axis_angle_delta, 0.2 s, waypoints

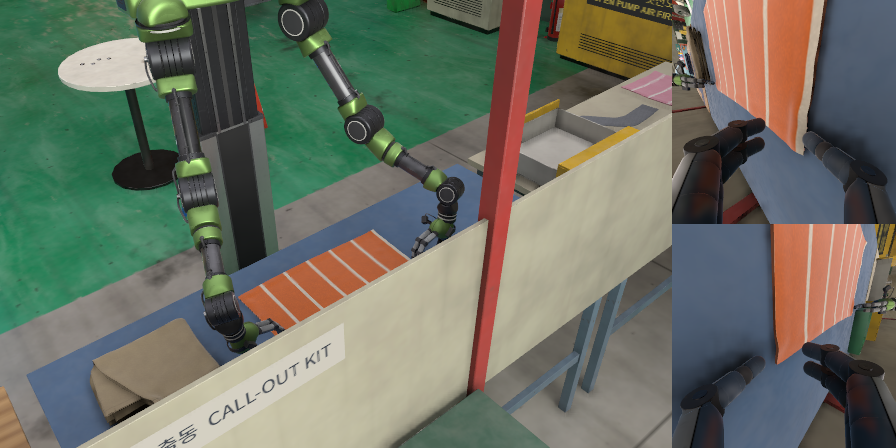R 580 -283 41, 6 77 -64, -7 64 77, 40, tips 0 -29 145, 12 28 147, -12 28 147. L 581 276 41, 5 -77 -64, 7 64 -77, 40, tips 0 29 145, 12 -28 147, -12 -28 147. Base. Camera 1692 -861 1367, -65 47 -60, 61 79 -4

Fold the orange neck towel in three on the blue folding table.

right position: 0.0 -1.5 1.4; rotation: -0.93 -0.16 0.33 0.1; gripper: 4.0; thumb: 0.0 0.0 0.0; index: 0.0 0.1 0.0; middle: 0.0 0.0 -0.1
left position: 0.0 1.5 1.4; rotation: 0.85 -0.53 -0.03 0.2; gripper: 4.0; thumb: 0.0 0.0 0.0; index: 0.0 0.0 0.0; middle: 0.0 -0.1 0.1
base: 0.0 0.0 0.0
